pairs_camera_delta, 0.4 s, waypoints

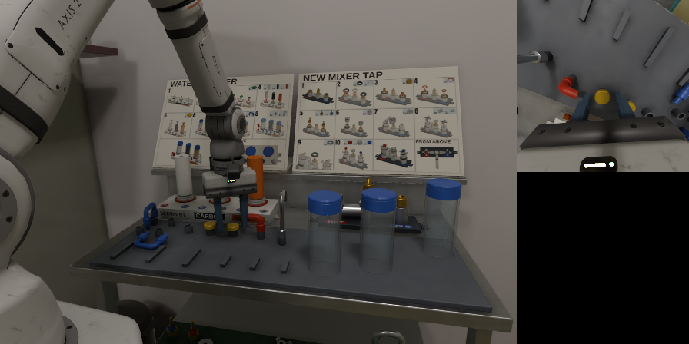R -59 116 766, 4 97 26, -96 11 -27, 43. Camera 343, -4 -97 -25

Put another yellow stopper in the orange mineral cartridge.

position x=+0 y=-1 z=+0 grip=-25
